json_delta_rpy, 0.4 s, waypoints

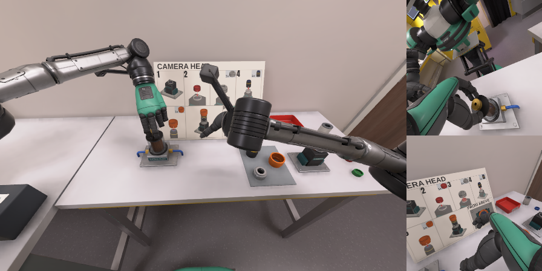R 483 -49 156, 44 46 -77, 71 -70 -1, 84, tips 15 -3 125, 24 96 125, 6 96 125, -10 40 66, -22 39 60. L 504 149 128, 0 -1 -100, 94 34 0, 31, tips 15 -24 124, 24 -69 125, 6 -70 125, -10 -40 66, -21 -39 60. Base. Head -2 34. Camera 154 -4 428, 73 -2 -68, -3 -100 0

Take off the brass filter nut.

{"right": {"position": {"x": -0.9, "y": 0.9, "z": -0.2}, "rotation": {"roll": 0.0, "pitch": 0.0, "yaw": -0.5}, "thumb": {"thumb_x": 0.2, "thumb_y": 0.6, "thumb_z": -0.1}, "index": {"index_x": -0.7, "index_y": -0.1, "index_z": 0.4}, "middle": {"middle_x": -0.1, "middle_y": 0.2, "middle_z": 0.0}, "ring": {"ring_x": -0.1, "ring_y": -0.4, "ring_z": 0.1}, "little": {"little_x": 0.4, "little_y": 0.0, "little_z": 0.3}}, "left": {"position": {"x": -0.4, "y": 0.6, "z": 0.0}, "rotation": {"roll": 0.4, "pitch": 0.2, "yaw": -0.1}, "grip": 0.28, "thumb": {"thumb_x": 0.5, "thumb_y": -3.5, "thumb_z": 0.0}, "index": {"index_x": -0.5, "index_y": 2.0, "index_z": 0.0}, "middle": {"middle_x": 0.0, "middle_y": 3.5, "middle_z": 0.0}, "ring": {"ring_x": 0.0, "ring_y": -0.2, "ring_z": -0.9}, "little": {"little_x": 0.4, "little_y": -0.5, "little_z": -0.3}}, "base": {"forward": -0.1, "left": -0.4, "turn_left": -0.1}}
